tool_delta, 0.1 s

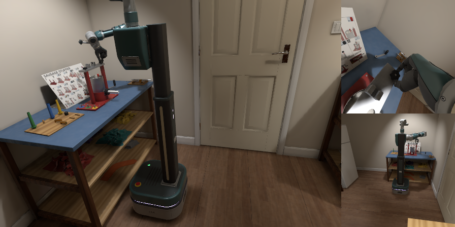R -583 291 1676, 0 100 1, 12 -1 99, 10, tips 11 29 124, 16 64 125, 6 45 63, -10 43 55, -22 42 51. Base. Camera 1349, -3 43 90, 100 7 0

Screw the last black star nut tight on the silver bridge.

R504498499501500523490t515520493i502483494m500500501r500500500l501499501 B500500500
